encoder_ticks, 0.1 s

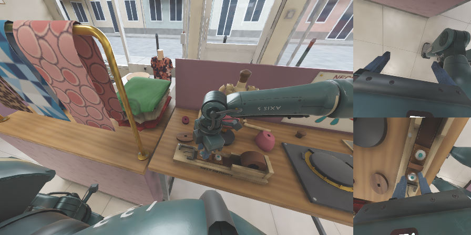R joints 104 16 -107 107 -80 74 -34, 380 -10 838, 0 -1 -100, -85 -52 0, 31. L joints 70 89 -148 134 18 -46 78, 105 340 607, -1 0 -100, -1 -100 0, 110. Torso joints 285. Base. Camera 111 22 1221, 73 19 -65, 26 -97 0
3233,2230,826,3261,1132,2889,1659,31,2847,3055,367,3574,2255,1525,2937,110,285,0,0,2048

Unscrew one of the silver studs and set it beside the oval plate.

3245,2224,814,3262,1139,2876,2014,31,2847,3055,367,3574,2255,1526,2936,110,285,0,0,2048
